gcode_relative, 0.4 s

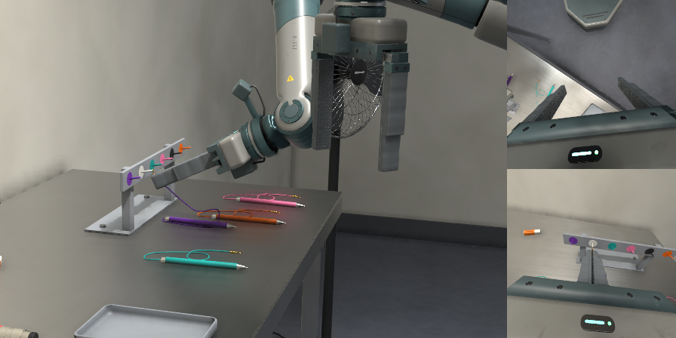R 667 -519 91, 64 -63 -44, -70 -71 -1, 2. L 594 -97 216, 0 0 -100, 0 100 0, 128. Camera 1235 735 434, -50 -84 -23, -86 51 2

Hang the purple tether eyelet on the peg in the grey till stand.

T1 G91 G1 X4.0 Y-4.3 Z-1.1 A0.0 B0.0 C0.0 S0.0
